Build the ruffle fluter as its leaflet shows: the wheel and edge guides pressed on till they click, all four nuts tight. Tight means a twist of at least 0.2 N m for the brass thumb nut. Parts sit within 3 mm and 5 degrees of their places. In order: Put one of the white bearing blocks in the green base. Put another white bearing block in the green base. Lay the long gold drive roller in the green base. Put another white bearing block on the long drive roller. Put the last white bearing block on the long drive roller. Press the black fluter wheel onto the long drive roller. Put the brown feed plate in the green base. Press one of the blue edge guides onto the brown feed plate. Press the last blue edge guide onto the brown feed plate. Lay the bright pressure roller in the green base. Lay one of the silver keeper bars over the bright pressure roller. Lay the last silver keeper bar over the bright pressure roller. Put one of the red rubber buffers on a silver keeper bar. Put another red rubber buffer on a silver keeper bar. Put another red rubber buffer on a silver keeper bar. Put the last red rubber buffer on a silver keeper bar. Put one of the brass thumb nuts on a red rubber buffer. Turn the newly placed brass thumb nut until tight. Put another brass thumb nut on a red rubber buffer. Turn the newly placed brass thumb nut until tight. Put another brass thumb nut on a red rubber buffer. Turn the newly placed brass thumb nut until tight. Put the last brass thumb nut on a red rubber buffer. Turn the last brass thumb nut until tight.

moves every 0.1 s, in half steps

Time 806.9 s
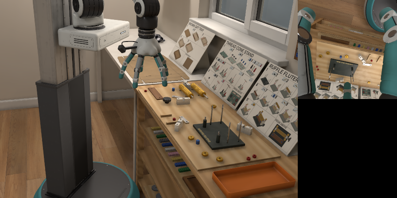C524 R503614558500600500539500592158t500410647i585472647m553573647r447573647l415472647e460487624

R498498500
Ri502499499l498499499
Ri510497495l490497495
Ri519494490l481494490
Ri518494489l482494489
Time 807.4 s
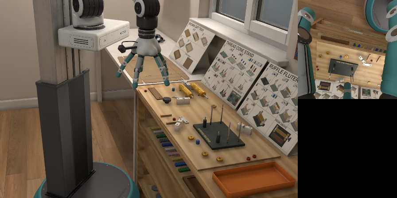C524 R503614558500600500539500592158t500410647i600467640m553573647r447573647l400467640e460487624

Ri517495487l483495487
hold
Ri509497492l491497492
hold
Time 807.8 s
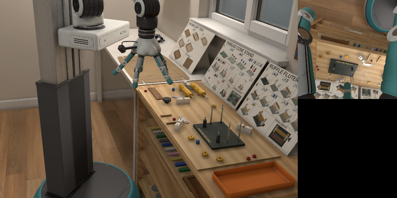C524 R503614558500600500539500592158t500410647i610464632m553573647r447573647l390464632e460487624

Ri504499496l496499496
Ri502499498l498499498 B502496500
B508487500
R498500498 B516476500
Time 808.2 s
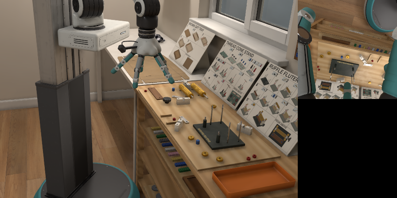C524 R503614555500600500539500592158t500410647i613463629m553573647r447573647l387463629e460487621

B524465500
B529456500
B532451501
B532451501
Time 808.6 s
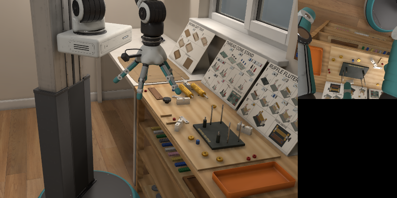C524 R508614531500600500539500592158t500410647i613463629m553573647r447573647l387463629e464487600

B531454500
B527460500
B521468500
B513480500
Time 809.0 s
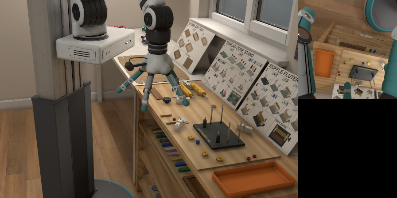C524 R512615512500600500539500592158t500410647i613463629m553573647r447573647l387463629e468487579

B505492500
hold
hold
hold
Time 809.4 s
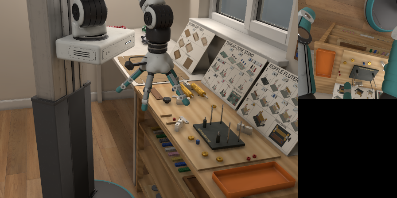C524 R512614512500600500539500592158t500410647i613463629m553573647r447573647l387463629e468487577

hold
hold
hold
hold
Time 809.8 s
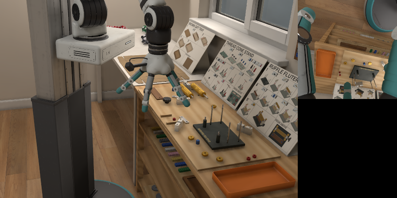C524 R512614511500600500539500592158t500410647i613463629m553573647r447573647l387463629e468487577

R498500502
R498508502e500510500
R498524500e500526500
R498538500e500540498
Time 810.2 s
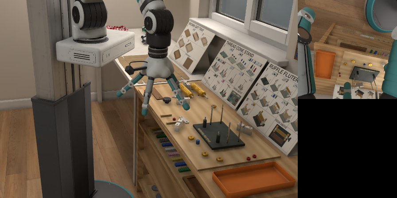C524 R512618511500600500539500592158t500410647i613463629m553573647r447573647l387463629e469489576

R498544500e502544498
R498542502e500542500
R496532502e498538504
R498516502e498522504
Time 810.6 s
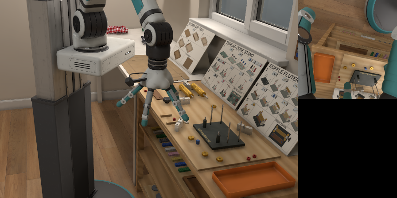C524 R512627511500600500539500592158t500410647i613463629m553573647r447573647l387463629e469499577

R498502500
hold
hold
hold
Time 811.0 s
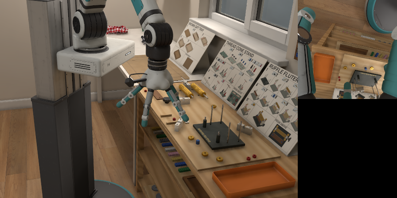C524 R512627511500600500539500592158t500410647i613463629m553573647r447573647l387463629e468499577

R501498514500498500500t500501500m499499500r501499500
R505498530t500505500m497496500r503496500
R509498553500496500500t500508500m496494500r504494500
R515498573500492500500t500510500m495493500r505493500
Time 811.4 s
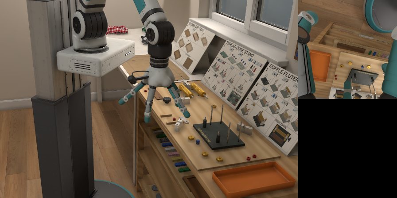C524 R514627520500600500536500593150t500417647i613463629m549567647r451567647l387463629e468498580

R519498591500490500500t500510500m494492500r506492500
R522498602500490500500t500508500m494492500r506492500
R525500610500488500500t500506500m494491500r506491500
R525500612502488498500t500505500m494491500r506491500
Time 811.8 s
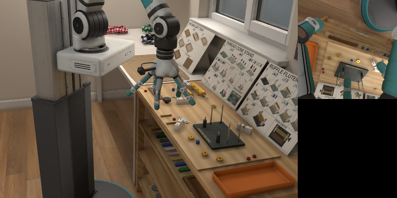C524 R519627542499600499528501596126t500428647i613463629m541557647r459557647l387463629e466494591

R523498612502488498500t500505500m494491500r506491500
R525498612502488500500t500506500m493491500r506491500
R525498614502488500500t500508500m493491500r507491500
R525500614502488500500t500508500m493491500r507491500
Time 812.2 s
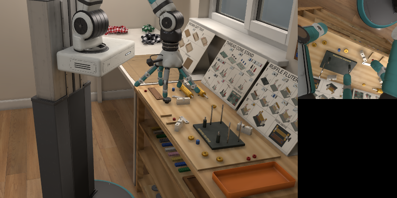C524 R525627567500600499519501598103t500436647i613463629m533546647r466546647l387463629e463491601

R525500612502488500500t500508500m493491500r507491500
R525498612502488500500t500508500m493491500r507491500
R525498612502488498500t500508500m493491500r507491500
R527502612504488498500t500509500m493491500r507491500
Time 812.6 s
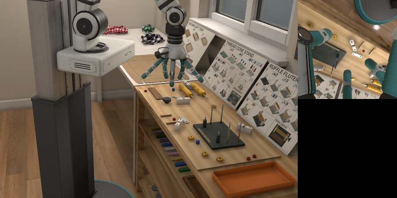C524 R531627592500600499510501599078t500446647i613463629m525535647r475535647l387463629e462491607

R527514612504490500500t500510500m493490500r507490500
R527528612502490500500t500510500m493490500r507490500
R527544612502488500500t500511499m497495499r504495499
R527556612504488500500t500511499m497495499r504495499
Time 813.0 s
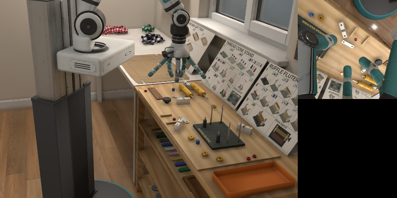C524 R537634616499600499502501600053t500459647i613463629m519526647r481526647l387463629e470493612

R527566612504488500500t500511500m498497500
R527570612502488498500t500511500
R525572614502488498500t500505498i499501501m496495498r503495498l501501501
R525572614502488500500t500501500m499499500r500499500
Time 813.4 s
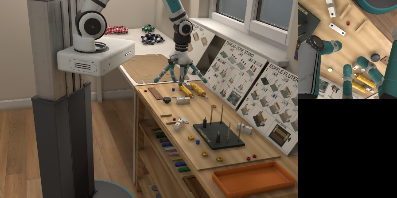C524 R543650641500600499493501600039t500470645i612464630m516522646r484522645l388464630e487501623

R527572612502488500500t500502501
R527572612504488498500t500506498i499500501m497496498r502497499l501500501
R527570610504488498500t500500501i501499499m501501500r500501501l499499499
R524568604502490500500t500500501
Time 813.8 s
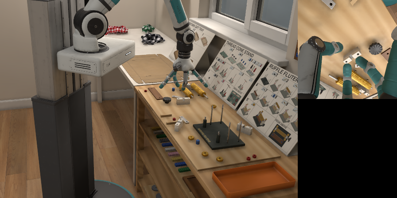C524 R549665666500600499484501599037t500472646i613463629m515521646r485521646l387463629e500514639

R521566594502490500500
R518560581502492498500
R514544557502494498500
R509528535
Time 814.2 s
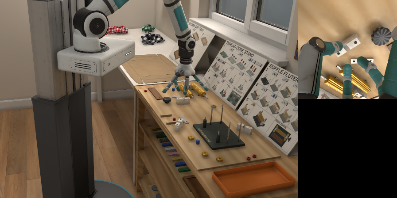C524 R553677681500600499479501598039t500472647i613463629m517523646r484522647l387463629e507527651

R504514516
hold
hold
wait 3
R498496498
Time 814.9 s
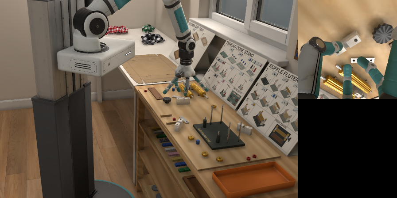C524 R553678682500600500479500598039t500472647i613463629m517523646r484522647l387463629e507529652

hold
hold
hold
R498508498t500504500m498498500r502497500
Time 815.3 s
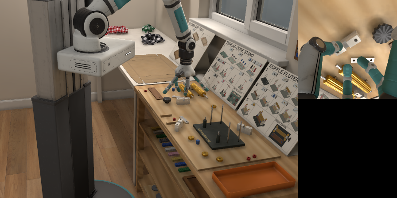C524 R553678682500600500479500598039t500473647i613463629m517523646r484522647l387463629e507529652

R498522498500498500500t500506500m497496500r503496500
R498540496t500506500r503495500
R498550496t500506500m497496500r503495500
R498542496t500506499m497496500r503495499
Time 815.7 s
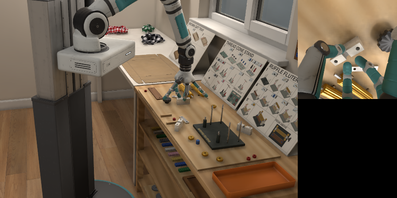C524 R553687682500600500478500598026t500480647i613463629m513518647r488517647l387463629e510535654

R498528496t500506499m497496500r503495499
R498512498t500505500m497496500r503496500
Rt500499500m497496500r500501500
Rt500499500m499498500r499500500
Rt500510495i499501501m496494496r505493496l501501501
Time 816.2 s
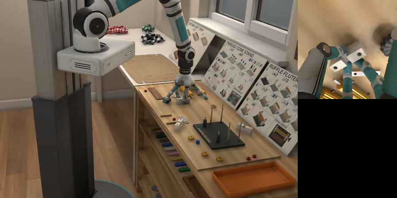C524 R553690682500600500478500598020t500482647i613463629m510515647r489515647l387463629e512538655

Rt500519489i496502504m492489491r510486491l504502504
Rt500524485i493502506m489484488r512482488l507502506
hold
Ri494502505m491484489l506502505
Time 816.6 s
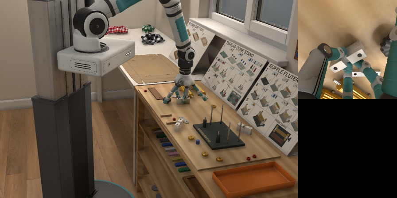C524 R553690682500600500478500598015t500486646i607465634m509514645r492514646l393465634e512538655

Ri494502505l506502505
R498484498i494502505r509482488l506502505
R500466496
R504442483
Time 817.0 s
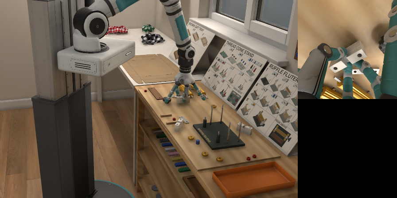C524 R553687681500600500478500598015t500486646i601467639m509514645r492514646l399467639e511535654

R513424465
R524412437
R534412412500498500500m492483489
R542416395
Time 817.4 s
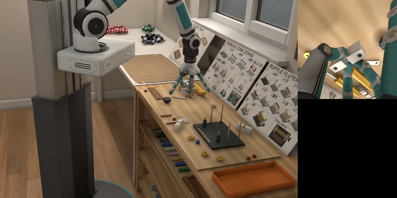C524 R558669669500600500477500597015t500486646i600467640m509514645r492514646l400467640e507522642

R547426387
R549450383500498500500
R547474381r508481488
R547488383498498500500
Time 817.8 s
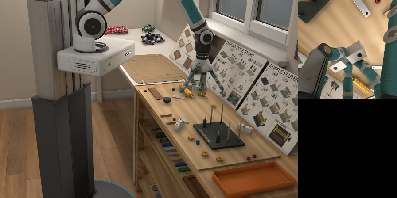C524 R569658644500600501476499597015t500486646i600467640m509514645r491514646l400467640e507516627

R547494383498498500500m493483490
R549498383
R547500383498498500500
R547500383
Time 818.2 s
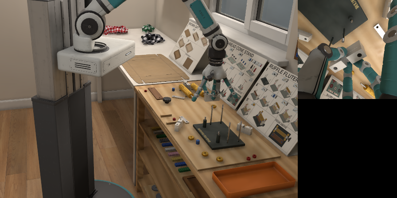C524 R580658618499600501475499597015t500486646i600467640m509514645r491514646l400467640e512519614

R547498383500498498500
R547498383500498498500
R545498385m494483490r507481488
R542498397
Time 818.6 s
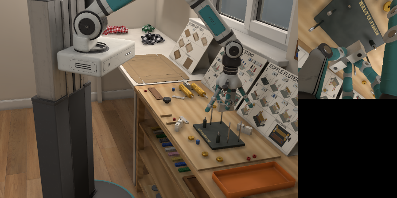C524 R590658592500600501473499596015t500486646i600467640m509513645r491513646l400467640e517526602

R534500414498498498500
R522504440
R512508463
R504506482
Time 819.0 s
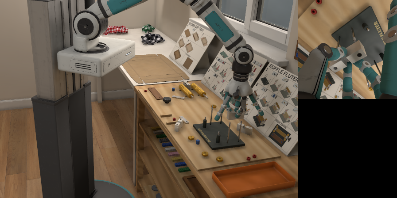C524 R596660578500600500472500596015t500486646i600467640m509513645r491513646l400467640e519531595

hold
R498498500
Rr506480488
hold
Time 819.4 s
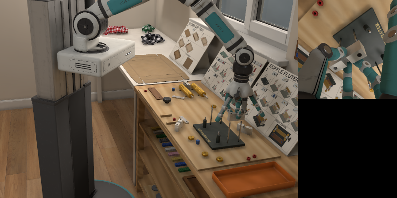C524 R597660578500600500472500596015t500486646i600467640m509513645r491513646l400467640e520532595

hold
hold
R498502498
R498504500498502498500t500522485m495483490
